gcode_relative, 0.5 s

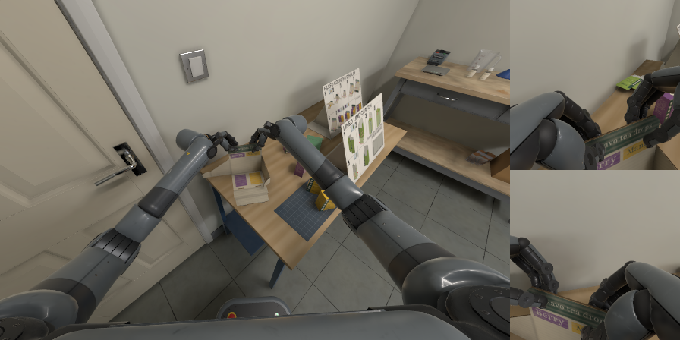R 700 -22 142, -15 55 -82, 98 19 -6, 14, tips 18 33 122, 25 61 124, 6 65 124, -14 67 121. L 687 58 146, 5 -60 -80, -100 1 -6, 0, tips 21 -48 119, 25 -61 125, 6 -58 123, -13 -54 121. Base. Camera 125 -4 639, 67 -3 -75, -4 -100 0

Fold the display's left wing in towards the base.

T1 G91 G1 X0.0 Y0.0 Z0.0 A0.0 B0.0 C0.0 S6.8
T1 M100 (thumb) 0.0 8.3 -0.5
T1 M100 (index) -0.6 -1.6 -0.5
T1 M100 (middle) 0.0 -7.6 -0.4
T1 M100 (ring) 0.4 -6.2 0.0
